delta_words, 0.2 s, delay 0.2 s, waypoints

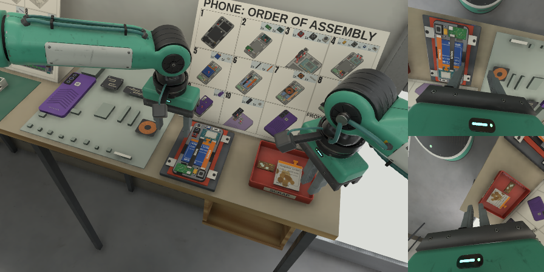R 221 484 299, 0 100 0, -37 0 93, 13. L -48 537 474, 0 100 0, -95 0 32, 57. Camera 594, 3 77 64, 100 -5 0

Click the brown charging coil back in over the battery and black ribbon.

R right 0 L left 60 down 20 away 35 tipaway 0
